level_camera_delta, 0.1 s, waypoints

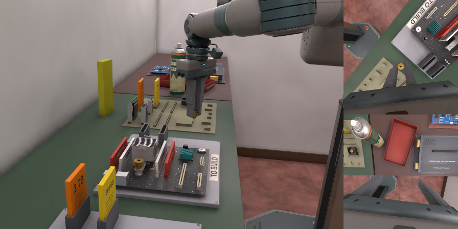R 247 140 1633, 0 100 0, 27 0 96, 128. L 81 325 971, 0 100 0, -74 0 -67, 22. Base. Camera 411, 1 33 95, 100 -3 0

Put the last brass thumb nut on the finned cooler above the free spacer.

R500500500 L476500471500470501478 B500500500
